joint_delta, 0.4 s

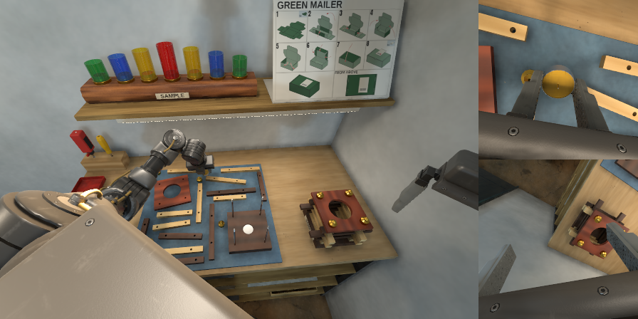R joints 146 20 -125 126 -49 36 -156, 404 -157 468, 0 0 -100, 20 98 0, 110. L joints 22 36 -2 81 -76 -62 -70, 541 491 74, 32 16 -93, 59 -81 6, 37. Torso joints 925. Base. Head 32 46. Camera 119 43 762, 59 37 -72, 53 -85 0

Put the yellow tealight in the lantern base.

R499500499500500498499500 L562620245677420593856498 B500500500
